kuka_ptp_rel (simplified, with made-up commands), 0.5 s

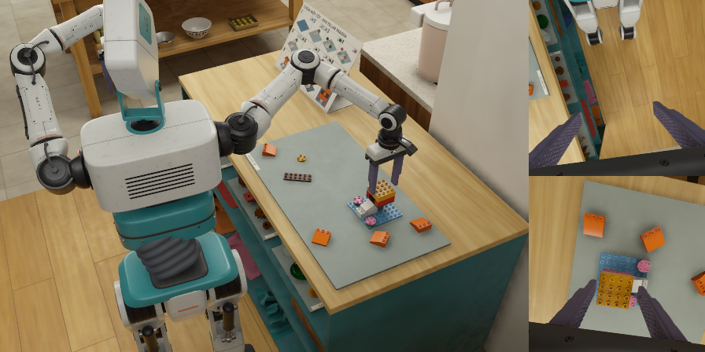R joints 108 51 89 98 80 76 24, -15 -668 922, 0 0 -100, -15 99 0, 73. L joints 128 6 -100 71 -53 97 -116, 440 -6 1172, 0 0 -100, 0 100 0, 128. Torso joints 370. Base. Camera -1179 69 2165, 71 -22 -67, -32 -95 -3

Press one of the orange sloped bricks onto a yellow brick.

R: PTP_REL {A1 -1.97, A2 -18.34, A3 4.71, A4 14.04, A5 1.65, A6 -1.76, A7 -7.06}
R: GRIP(61.4)
L: PTP_REL {A1 0.00, A2 0.05, A3 -0.01, A4 0.18, A5 -0.02, A6 -0.10, A7 0.10}
